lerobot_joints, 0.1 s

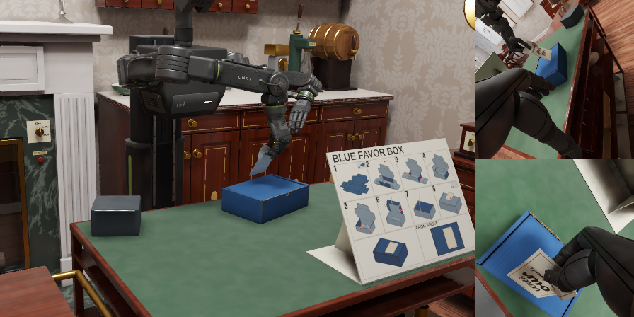R joints 101 17 -104 91 95 -75 67, 481 12 175, -50 -2 -86, 86 10 -50, 0, tips 12 33 104, 15 41 105, 3 41 105, -10 39 102, -23 67 92. L joints 112 120 -115 131 117 -65 -60, 288 331 168, 7 -16 -99, -41 89 -17, 81, tips 13 10 104, 18 -88 105, 3 -89 105, -10 -89 102, -23 -86 87. Torso joints 697. Base. Camera 1531 -1124 556, -70 67 -26, 68 73 4
{"right_j1.pos": 100.8, "right_j2.pos": 16.6, "right_j3.pos": -104.2, "right_j4.pos": 90.7, "right_j5.pos": 94.7, "right_j6.pos": -74.5, "right_j7.pos": 67.4, "right_grip.pos": 0, "right_thumb_x.pos": 11.8, "right_thumb_y.pos": 32.9, "right_thumb_z.pos": 103.6, "right_index_x.pos": 15.3, "right_index_y.pos": 40.9, "right_index_z.pos": 104.8, "right_middle_x.pos": 3.0, "right_middle_y.pos": 41.2, "right_middle_z.pos": 105.2, "right_ring_x.pos": -10.1, "right_ring_y.pos": 38.5, "right_ring_z.pos": 102.0, "right_little_x.pos": -23.3, "right_little_y.pos": 66.9, "right_little_z.pos": 91.9, "left_j1.pos": 111.8, "left_j2.pos": 119.6, "left_j3.pos": -114.8, "left_j4.pos": 131.1, "left_j5.pos": 117.5, "left_j6.pos": -65.2, "left_j7.pos": -59.6, "left_grip.pos": 100, "left_thumb_x.pos": 12.8, "left_thumb_y.pos": 9.7, "left_thumb_z.pos": 103.5, "left_index_x.pos": 17.8, "left_index_y.pos": -88.3, "left_index_z.pos": 104.5, "left_middle_x.pos": 3.3, "left_middle_y.pos": -88.6, "left_middle_z.pos": 105.5, "left_ring_x.pos": -10.0, "left_ring_y.pos": -88.9, "left_ring_z.pos": 102.0, "left_little_x.pos": -23.4, "left_little_y.pos": -86.2, "left_little_z.pos": 86.7, "t1.pos": 697.0, "forward.pos": 0.0, "left.pos": 0.0, "turn_left.pos": 0.0}

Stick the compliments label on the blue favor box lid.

{"right_j1.pos": 100.8, "right_j2.pos": 16.1, "right_j3.pos": -105.8, "right_j4.pos": 90.9, "right_j5.pos": 94.2, "right_j6.pos": -72.8, "right_j7.pos": 67.6, "right_grip.pos": 0, "right_thumb_x.pos": 12.9, "right_thumb_y.pos": 46.1, "right_thumb_z.pos": 98.5, "right_index_x.pos": 16.6, "right_index_y.pos": 29.9, "right_index_z.pos": 100.0, "right_middle_x.pos": 3.6, "right_middle_y.pos": 36.7, "right_middle_z.pos": 102.9, "right_ring_x.pos": -10.1, "right_ring_y.pos": 38.3, "right_ring_z.pos": 102.0, "right_little_x.pos": -23.3, "right_little_y.pos": 67.0, "right_little_z.pos": 91.9, "left_j1.pos": 111.8, "left_j2.pos": 119.6, "left_j3.pos": -114.8, "left_j4.pos": 131.0, "left_j5.pos": 117.5, "left_j6.pos": -65.2, "left_j7.pos": -59.6, "left_grip.pos": 100, "left_thumb_x.pos": 13.1, "left_thumb_y.pos": 9.8, "left_thumb_z.pos": 104.1, "left_index_x.pos": 17.8, "left_index_y.pos": -88.4, "left_index_z.pos": 104.5, "left_middle_x.pos": 3.4, "left_middle_y.pos": -87.7, "left_middle_z.pos": 105.6, "left_ring_x.pos": -10.0, "left_ring_y.pos": -88.9, "left_ring_z.pos": 102.0, "left_little_x.pos": -23.2, "left_little_y.pos": -86.2, "left_little_z.pos": 86.7, "t1.pos": 697.0, "forward.pos": 0.1, "left.pos": 0.0, "turn_left.pos": 0.0}
